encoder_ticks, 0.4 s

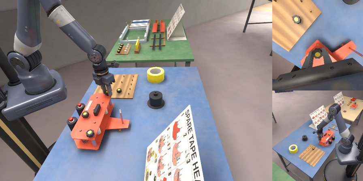R joints 40 39 106 0 35 -60, 349 -238 109, 0 0 -100, 35 -94 0, 31. Torso joints 576. Base. Camera 159 -918 625, 38 70 -61, 84 -53 -9
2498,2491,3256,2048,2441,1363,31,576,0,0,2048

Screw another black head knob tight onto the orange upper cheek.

2497,2493,3254,2046,2443,1949,0,576,0,0,2048
